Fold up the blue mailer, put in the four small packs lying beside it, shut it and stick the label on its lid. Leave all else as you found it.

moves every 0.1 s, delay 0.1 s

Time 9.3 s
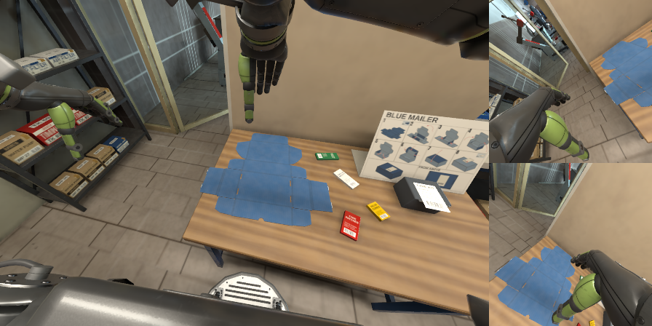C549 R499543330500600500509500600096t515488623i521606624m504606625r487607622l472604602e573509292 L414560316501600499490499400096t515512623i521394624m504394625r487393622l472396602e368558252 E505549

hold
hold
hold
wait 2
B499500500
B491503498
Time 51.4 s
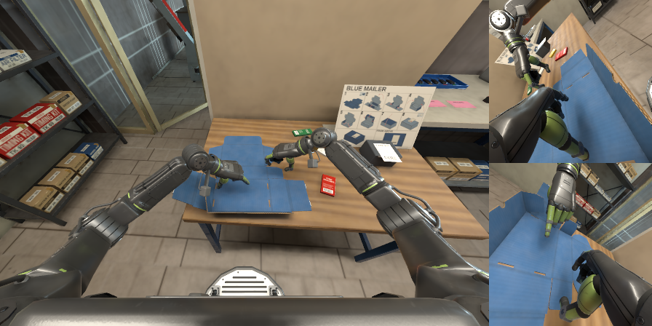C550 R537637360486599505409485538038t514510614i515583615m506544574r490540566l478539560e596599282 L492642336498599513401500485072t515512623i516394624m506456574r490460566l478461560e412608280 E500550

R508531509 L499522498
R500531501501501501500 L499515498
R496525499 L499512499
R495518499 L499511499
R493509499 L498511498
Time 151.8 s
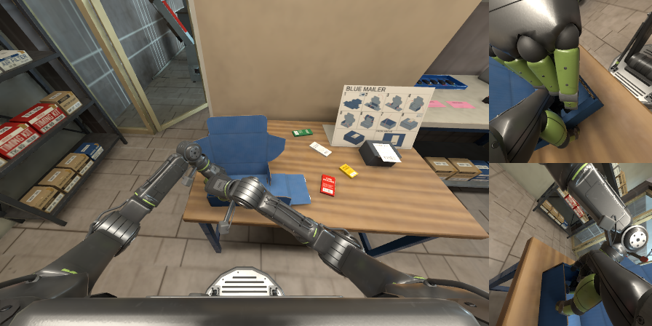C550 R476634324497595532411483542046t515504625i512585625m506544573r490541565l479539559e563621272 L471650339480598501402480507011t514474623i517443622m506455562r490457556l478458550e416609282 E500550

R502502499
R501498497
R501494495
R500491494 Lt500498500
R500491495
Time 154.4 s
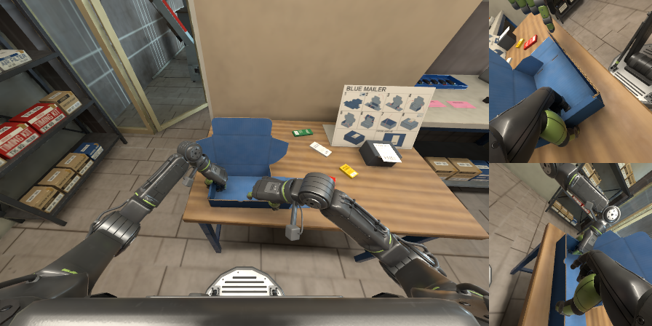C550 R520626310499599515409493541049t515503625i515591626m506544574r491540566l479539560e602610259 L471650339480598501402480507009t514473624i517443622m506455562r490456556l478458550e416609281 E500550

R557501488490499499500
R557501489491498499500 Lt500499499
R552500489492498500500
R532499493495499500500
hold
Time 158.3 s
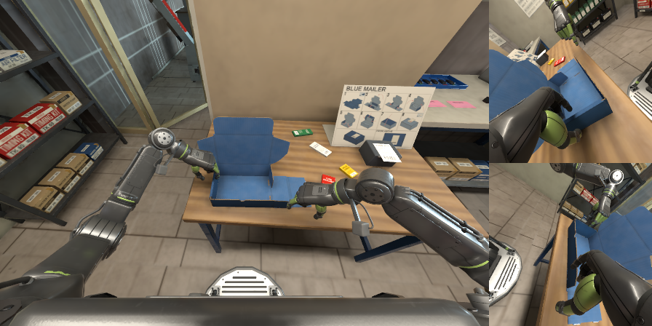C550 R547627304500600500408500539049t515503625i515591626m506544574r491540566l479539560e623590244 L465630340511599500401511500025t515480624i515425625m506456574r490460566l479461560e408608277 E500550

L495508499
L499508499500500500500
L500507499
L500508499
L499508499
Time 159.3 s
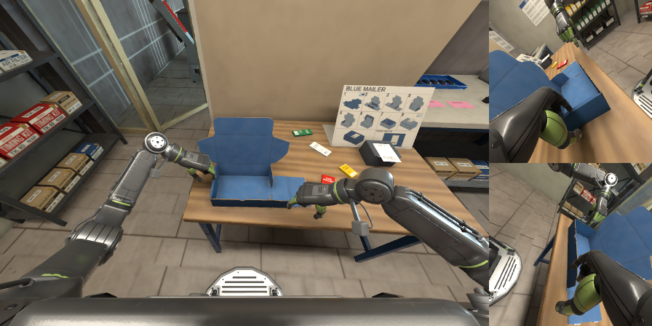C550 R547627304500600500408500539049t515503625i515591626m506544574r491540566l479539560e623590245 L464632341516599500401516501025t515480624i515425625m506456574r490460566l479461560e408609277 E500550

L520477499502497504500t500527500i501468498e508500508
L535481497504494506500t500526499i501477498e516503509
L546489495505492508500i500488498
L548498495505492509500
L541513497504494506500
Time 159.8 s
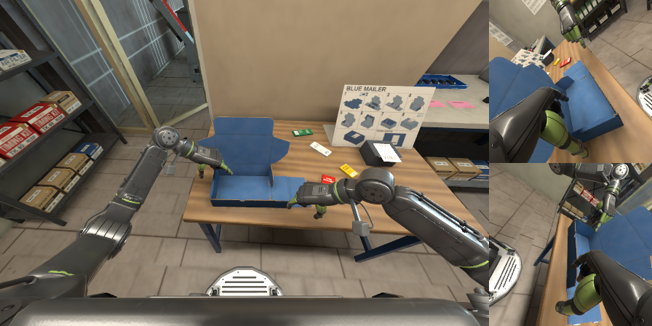C550 R547627304500600500408500539049t515503625i515591626m506544574r491540566l479539560e623590245 L479625339505600506400505492071t515511623i516394624m506456574r490460566l479461560e416610281 E500550

L531526498503497504500
L521539497502499502500i500501500
L514543497
L506539498
L501530498
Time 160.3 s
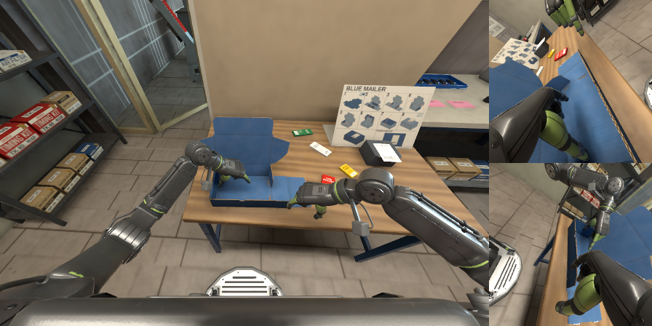C550 R547627304500600500408500539049t515503625i515591626m506544574r491540566l479539560e622590244 L493642338499600510401500487072t515512623i515395624m506456574r490460566l479461560e423616277 E500550

L499521498
L499515499
L499513499
L498512499
hold
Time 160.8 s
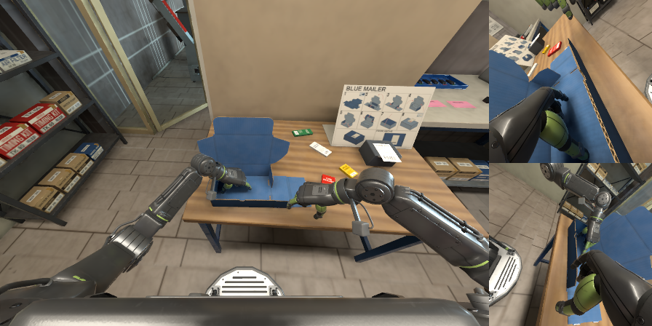C550 R547627304500600500408500539049t515503625i515591626m506544574r491540566l479539560e623590245 L493651339500599511401501487073t515513623i515395624m506456574r490460566l479461560e424617275 E500550

L497510499i500499500
Lt501498501
hold
L497510499
R500503502
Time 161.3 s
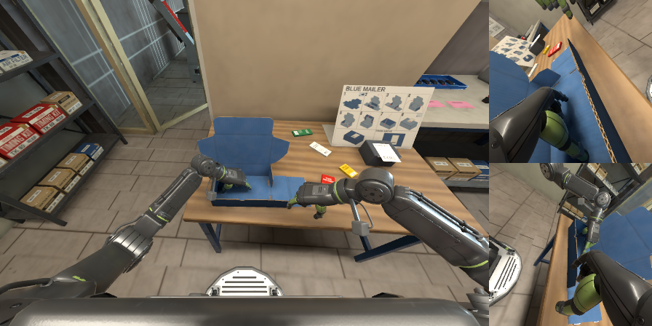C550 R547627304500600500408500539049t515503625i515591626m506544574r491540566l479539560e623590245 L493651339500599511401501487073t514513623i515395624m506456574r490460566l479461560e424617275 E500550

R503516505 Li501499499
R506530508 Lt502497501
R508534511500499500500
R507529514 Li502500500
R505515522 Li502502501
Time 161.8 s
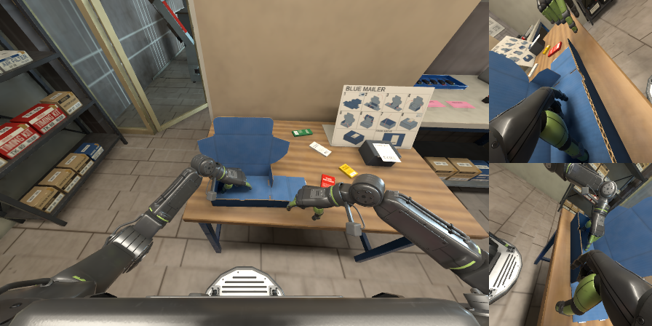C550 R550639308499600500408499538049t515503625i515591626m506544574r491540566l479539560e620595244 L493651339500599511401501487074t514513622i515394623m506456574r490460566l479461560e424617275 E500550

R503502530500500499500 Li502504502
R499498533 Lt502496501i501506502
R493500531500499500500 Li501508503
R486503529500498500500i500500499 Lt502495502i501509503
R480505526500495500500 Li501511503
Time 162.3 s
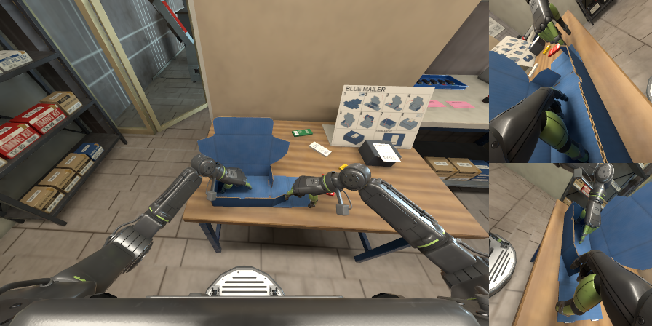C550 R549642323500600500407500537049t515503625i515590626m506544574r491540566l479539560e612601257 L493651339500599511401502487074t515514622i515395624m506456574r490460566l479461560e424617275 E500550

R475507521500492500500 Lt502494502i501511503
R472508516500489500500i499502500 Lt502493502i502512503
R470508509501488499500
R469507501501488499500i500502500 Lt502492502i502512503
R470506492500488500500
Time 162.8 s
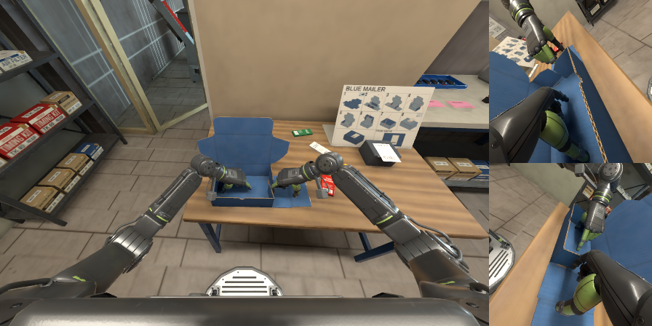C550 R535646332500600500402500519049t515503625i514590625m506544574r491540566l479539560e600606269 L494651339501599511401502487074t515515622i516396624m506456574r490460566l479461560e424617275 E500550

R474505486500490500500i501501500 Lt502491502
R480504483500494500500
R488502485 Lt501492502i501513503
R500493499500501500500 Lt501494501
R510482513500503500500
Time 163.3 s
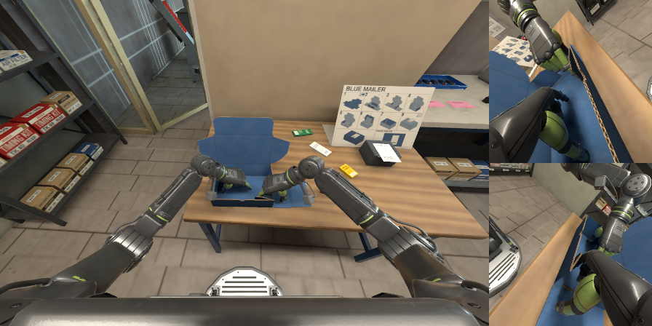C550 R525648325500600499400500507049t515503625i515591625m506544574r491540566l479539560e597608270 L494651339500599511401502487073t515514622i516396624m506456574r490460566l479461560e424617275 E500550

R513471518500504500500 Li501513503
R512463515500504500500
R510454513500504500500 L497511498t501494501
R508454509500504500500
R505471505i500499500 Lt500494501i500513503
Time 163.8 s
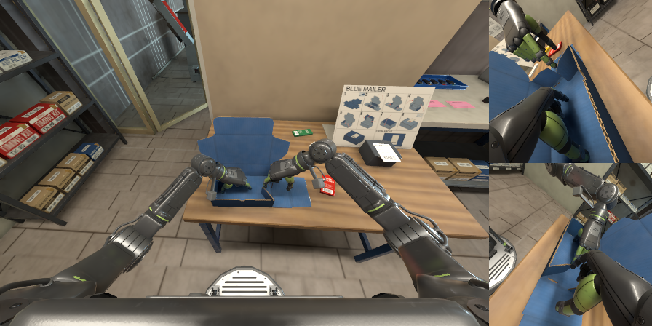C550 R531632332500600500401500514050t515503625i515591625m506544574r491540566l479539560e599602275 L494651339500599511401502487073t515514622i516396624m506456574r490460566l479461560e424617275 E500550

R501490502
hold
hold
hold
hold
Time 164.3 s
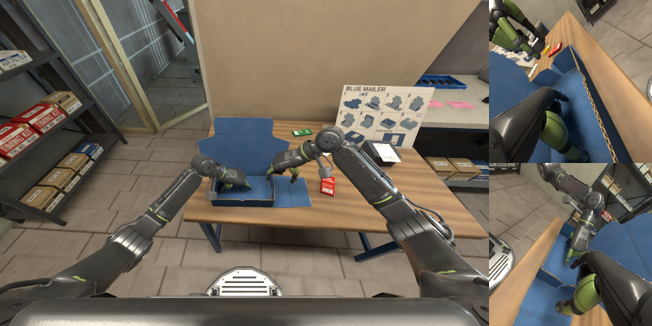C550 R533625334500600500401500516049t515503625i515591625m506544574r491540566l479539560e600600278 L494651339500599511401502487073t515514622i515396624m506456574r490460566l479461560e424617275 E500550

R500500501
hold
R499500501
hold
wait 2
R517498513501498510500i499499499 Li501513503
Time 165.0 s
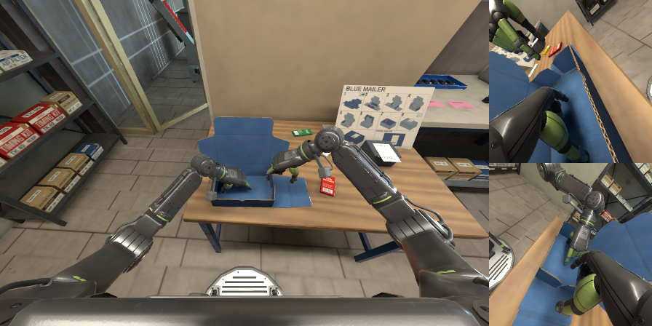C550 R532625334500600500401500516049t515503625i515591625m506544574r491540566l479539560e600600278 L494651339500599511401502487073t515514622i515396624m506456574r490460566l479461560e424617275 E500550

R535498523502497518500t501503496i500495493
R549502519502498515500t500504494i500495492
R553507509501499508500t500505492i500496492
R547517502501500503500t500503494i500498495
R537529499t500503499i500498500
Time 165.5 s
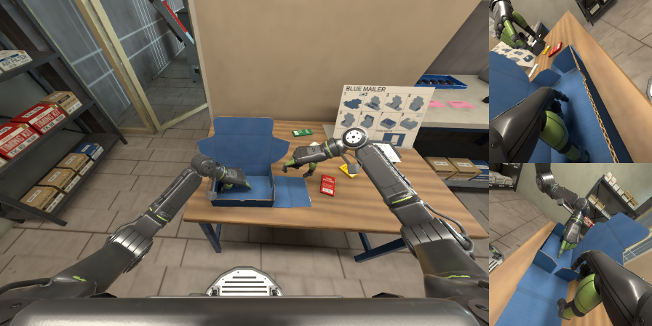C550 R553627341479598502403479512041t515508618i515584617m506544574r491540566l479539560e607599270 L493651339500599511401502487073t515514622i515396624m506456574r490460566l479461560e424617275 E500550

R527538499t500508499i501493499m500500498r500501498l500500498
R519542500t499501497i500500499m500499500r499500500l500499500
R508539500t500500496
R501533500m500500501r500500501l500500501
R497525500
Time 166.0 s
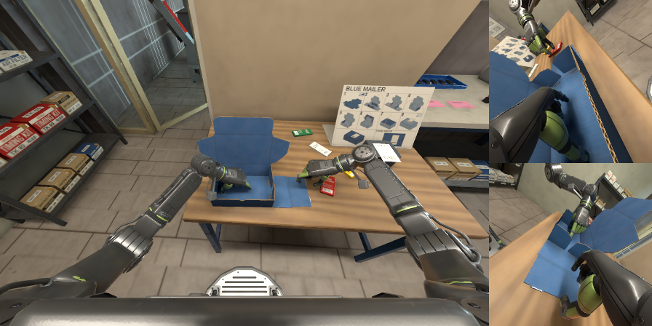C550 R564647341479598503403479512036t515512614i515582615m506543574r490540566l479539560e605603267 L493651339500599511401502487073t515514622i515397624m506456574r490460566l479461560e424617275 E500550

R495518500
R493509500
R491502500
R489501500
R489501500t500499501
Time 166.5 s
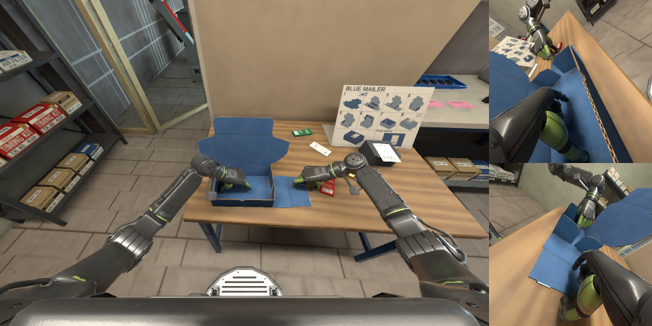C550 R561653341480598503403480512037t515511613i515583615m506544574r490540566l479539560e603605268 L494651339500599511401502487073t515514622i515397624m506456574r490460566l479461560e424617275 E500550

R492501500
hold
Li502512503
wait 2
R496501501
R495500502
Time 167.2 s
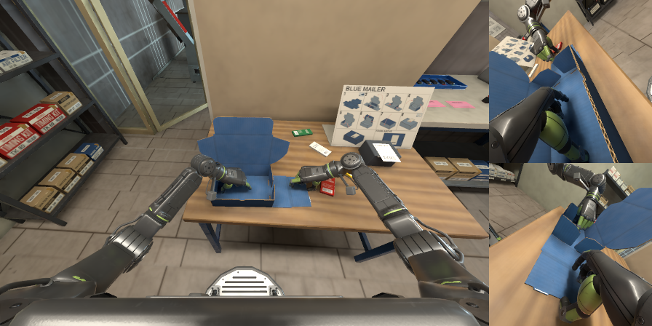C550 R559653341480598503403480512038t515510613i515583615m506544574r490540566l479539560e602605268 L493651339500599511401502487073t515514622i515396624m506456574r490460566l479461560e424617275 E500550

R495496502
R496491501
R495486501t499503500
R494482501t499504499
R491481501
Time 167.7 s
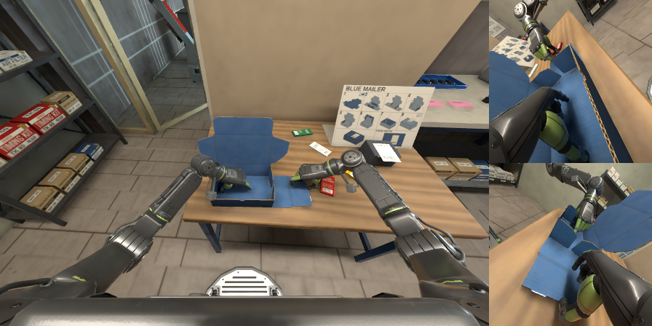C550 R558648342480598503403480512041t516508615i515583615m506544574r490540566l479539560e603604268 L493651339501599511401502487073t515514622i516397624m506456574r490460566l479461560e424617275 E500550

R489481501t499505499
R486483501t499506498
R485485501
R483486501t498507498
R485489501t498507497 Li501512503
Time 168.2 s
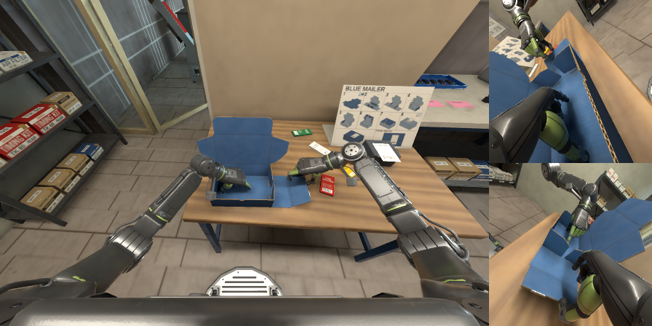C550 R554641342481598503403481513040t516508614i515583615m506544574r490540566l479539560e603603269 L493651340501599511401502487073t515514622i515397624m506456574r490460566l479461560e423617275 E500550

R498497500t498508497
R513505500
R522515500t499502500
R524521499500500502500t500497502
R515526499500500506500t501495502
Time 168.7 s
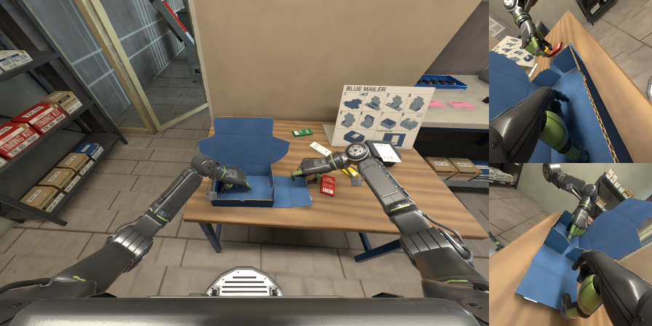C550 R560643342479598503403479512033t514515612i515583615m506544574r490540566l479539560e605603268 L494651339500599511401502487072t515514622i515397624m506456574r490460566l479461560e424617275 E500550

R503524500501500510500
R492515500502499511500
R486504500501500509500 Lt500494501
R484498501500500505500
R482495500
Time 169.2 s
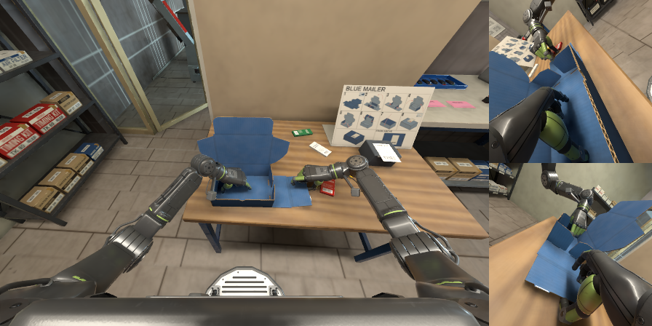C550 R559651342464593504408464512041t515508614i515583615m506544574r490540566l479539560e601607267 L493651339500599511401502487072t515513622i515397625m506456574r490460566l479461560e424617275 E500550

R486484500
R490473500
R489466501
R483463501t500501500
R475462502
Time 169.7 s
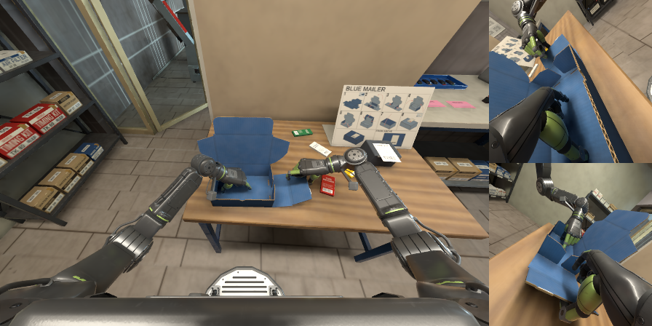C550 R550637342463593504408463511039t515510614i515583615m506544574r490540566l479539560e601606268 L494651339500599511401502487072t515513622i515397625m506456574r490460566l479461560e424617275 E500550

R469462502t500502499
R462466502500500501500t499502499
R458472502
R456480501
R456487501 Lt501495501
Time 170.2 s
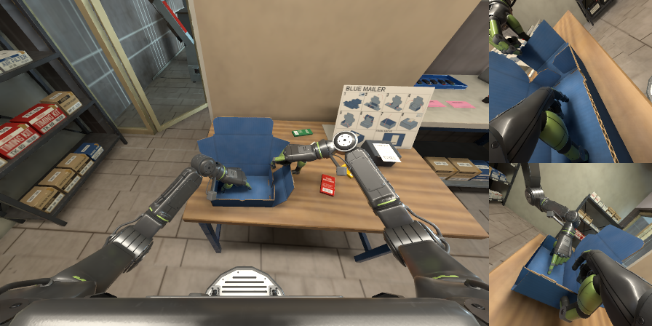C550 R533622343463593504408463511038t515511613i515583615m506544574r490540566l479539560e598605273 L494651339500599511401502487072t515513622i515397625m506456574r490460566l479461560e424617275 E500550

R459494501
R468497502
R496495501
R526492499
R542492498
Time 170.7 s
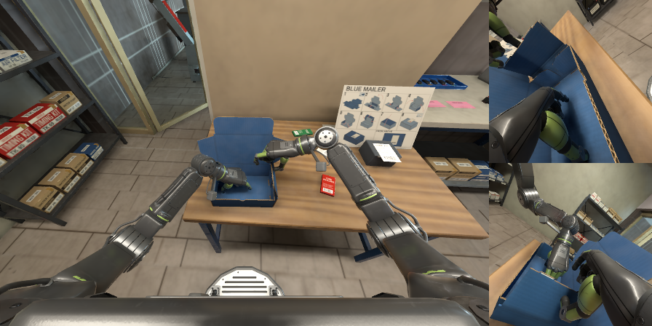C550 R524618343463593504408463511037t515511613i515583615m506544574r490540566l479539560e594605278 L494651339500599511401502487072t515513622i515397625m506456574r490460566l479461560e424617275 E500550

R543493498
R537489499e521488493
R528485499t500500501
R515489500
R504496500
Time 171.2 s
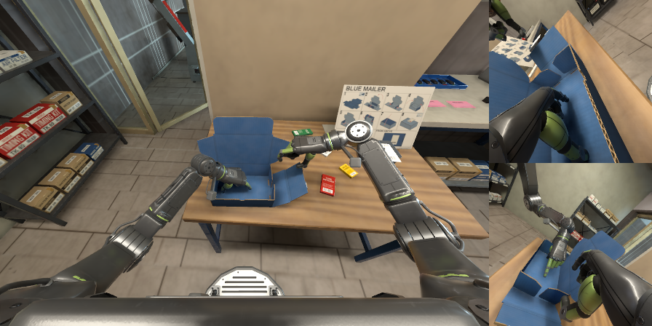C550 R540612342462593504408462511037t515511613i515583615m506544574r490540566l479539560e602600274 L494651339500599511401502487072t515513622i515397625m506456574r490460566l479461560e424617275 E500550

hold
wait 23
Rt501498502i500502503
Rt502492507i499509508
Rt500484509i500517509
Rt498481507i500516506
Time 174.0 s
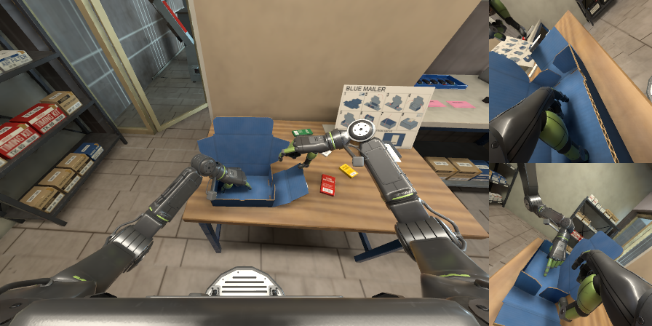C550 R541612342463593504408462511050t516503621i514593622m506544574r490540566l479539560e603600274 L494651339500599511401502487072t515513622i515397625m506456574r490460566l479461560e424617275 E500550

Rt499485502i501512501
Rt502493500
Rt501497500 Li500512503
Rt500498500
R500499500t499503501i500497501
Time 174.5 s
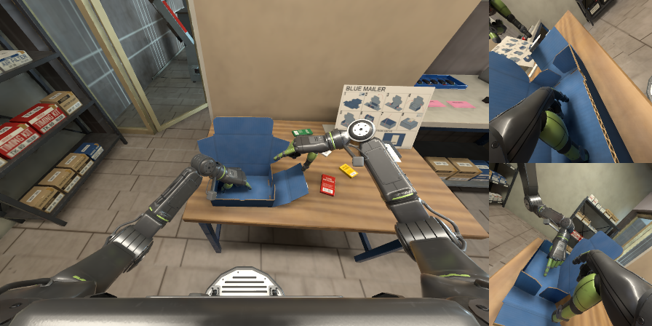C550 R541612342463593504408462511072t515488623i515605624m506544574r490540566l479539560e603600274 L494651339500599511401502487072t515513622i515397625m506456574r490460566l479461560e424617275 E500550

R514503498501500504500t500511501i500482502
R533507494501499511500t500511501 Li501511502
R545510491501498515500t500513500i500486500
R548511491501497515500t500511500i500489500
R546512492501497515500t500512500i500489500
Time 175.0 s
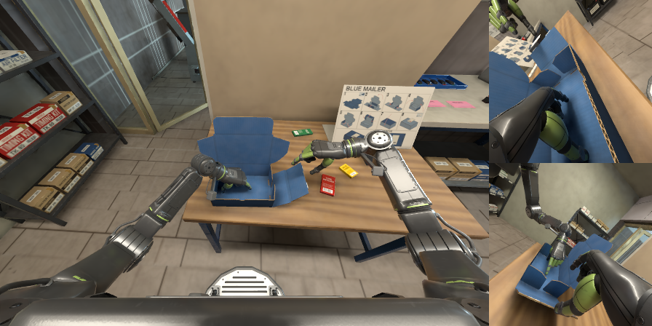C550 R555615340448585505415448509048t515502624i515587625m506544574r490540566l479539560e606602268 L494651339500599511401502487072t515513622i515397624m506456574r490460566l479461560e424617275 E500550

R545512492501497515500t500513500i500495500
R535521494501498510500i500495500
R519535497500499504500i500493499r500500499l500500499 Li501512503
R506541499t500498500i500499500r499500500l501500500
R498537500t500505499i500494499
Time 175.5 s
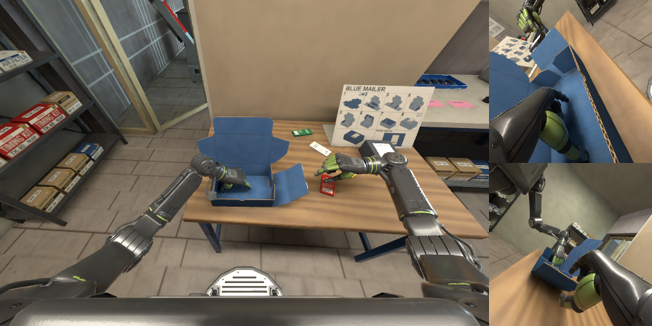C550 R573630336433574504426432505028t515516624i515574625m506544574r490540566l479539559e604604266 L493651339500599511401502487072t515513622i515397624m506456574r490460566l479461560e423617275 E500550

R492529501t500501500i500502500
R487520501
R477507501
R464496501
R457490502e494509491 Lt502495501
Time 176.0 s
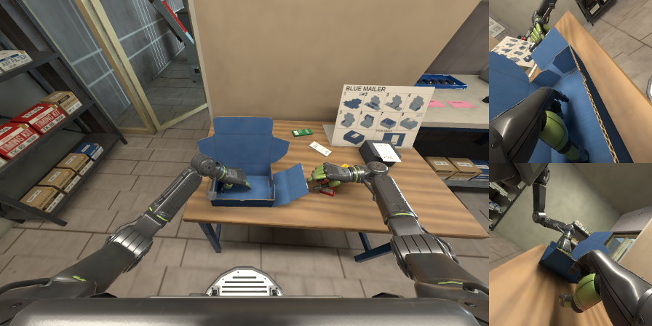C550 R563638337433574504426433505028t515517624i515576625m506544574r490540566l479539560e599608266 L493651339500599511401502487072t515513622i515397624m506456574r490460566l479461560e424617275 E500550

R456489502
R459491501
R462493501 Li502512503
R465494501i500501501
R468495501
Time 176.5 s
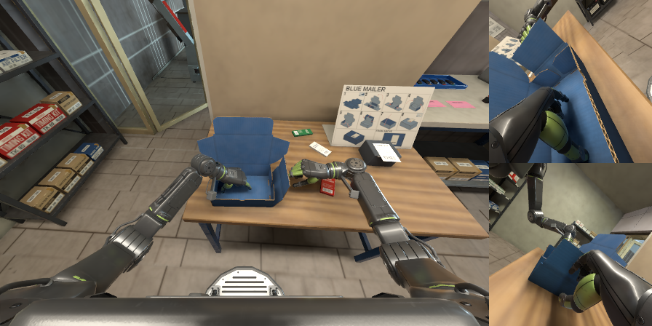C550 R543634338433574504426433505028t515517624i515576625m506544574r490540566l479539560e596612265 L494651339500599511401502487072t515513622i515397624m506456574r490460566l479461560e424617275 E500550

R471499501501500504500
R475502501501500508500
R480504500501500507500i499501500
R483505500i499505500
R490505500500500501500i499507500
